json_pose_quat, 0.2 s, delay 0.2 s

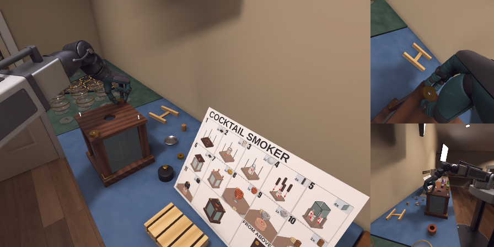R 672 214 1078, 0 0 -100, 100 -2 0, 21, tips 14 28 122, 24 63 123, 6 65 122, -8 28 64, -17 31 56. Base. Camera 251 -439 1457, 65 52 -56, 61 -79 -2
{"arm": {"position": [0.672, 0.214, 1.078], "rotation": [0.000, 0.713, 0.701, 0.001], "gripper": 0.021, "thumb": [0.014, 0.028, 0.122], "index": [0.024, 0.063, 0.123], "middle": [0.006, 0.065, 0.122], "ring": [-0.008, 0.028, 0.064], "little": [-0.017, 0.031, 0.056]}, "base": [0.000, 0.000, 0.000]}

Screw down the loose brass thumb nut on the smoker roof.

{"arm": {"rotation": [0.000, 0.714, 0.700, 0.001], "gripper": 0.027, "thumb": [0.014, 0.024, 0.122], "index": [0.024, 0.068, 0.123], "middle": [0.006, 0.069, 0.122], "little": [-0.017, 0.031, 0.057]}}
